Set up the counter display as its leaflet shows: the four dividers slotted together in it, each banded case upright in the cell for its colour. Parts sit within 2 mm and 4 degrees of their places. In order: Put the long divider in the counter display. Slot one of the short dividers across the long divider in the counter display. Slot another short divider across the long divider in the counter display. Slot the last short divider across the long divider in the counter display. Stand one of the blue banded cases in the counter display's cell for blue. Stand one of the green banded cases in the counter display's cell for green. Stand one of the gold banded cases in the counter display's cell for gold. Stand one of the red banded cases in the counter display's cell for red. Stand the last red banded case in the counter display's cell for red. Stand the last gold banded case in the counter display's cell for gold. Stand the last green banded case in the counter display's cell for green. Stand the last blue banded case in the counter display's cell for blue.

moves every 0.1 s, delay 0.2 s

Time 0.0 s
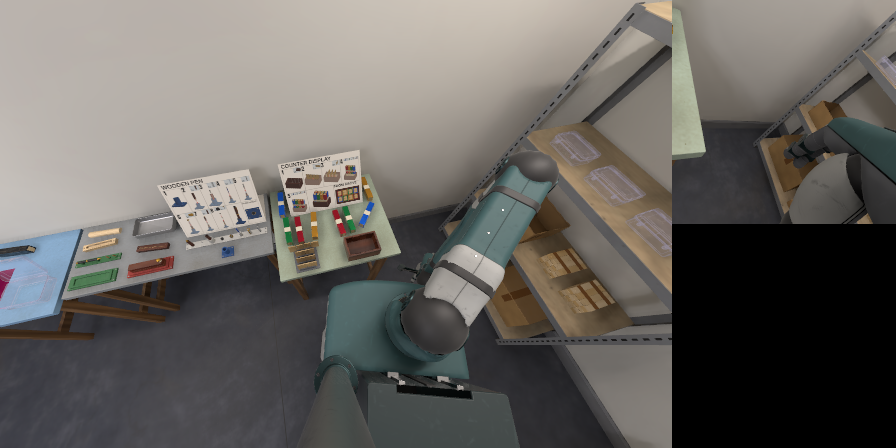C562 R583719317500600500562500578096t515488623i521606624m504606625e594588325 E504562

hold
Rm500498500
Ri498500500m500481499
Ri496500500m500456485
Ri495500500m501444462
Rm502458456
Ri498500500m502481468
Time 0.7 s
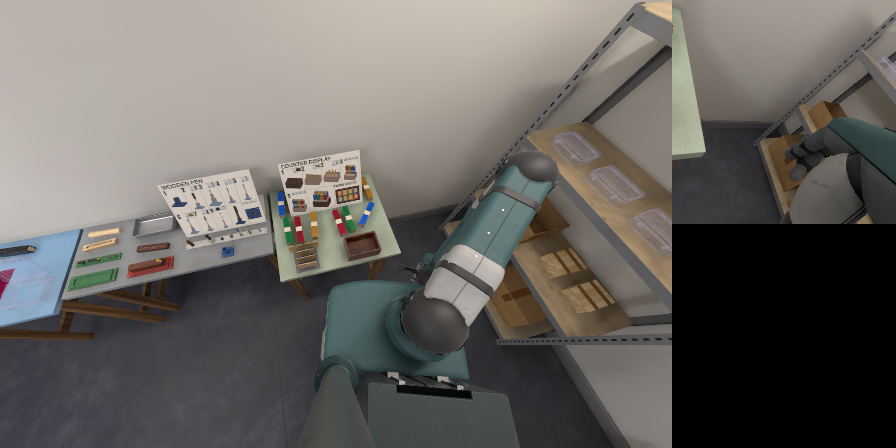C562 R583719317500600500562500578081t515488623i518606624m504562610e594588325 E504562

hold
Rm501498493
Rt500501500i499499500m500500495
R505505507499501501500t500511501i499489501
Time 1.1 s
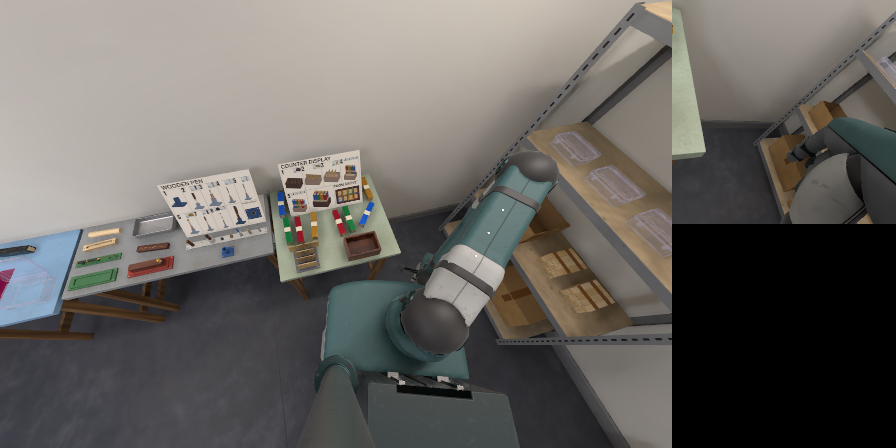C562 R583719317500600500562500578071t515488623i516605624m506544579e594588325 E504562

R512512517498502504500t500514501
R522518530496504507500t500514499i500485496
R530520541494505509500t500511493i500487489
R537515549493506510500t500513486i501486483
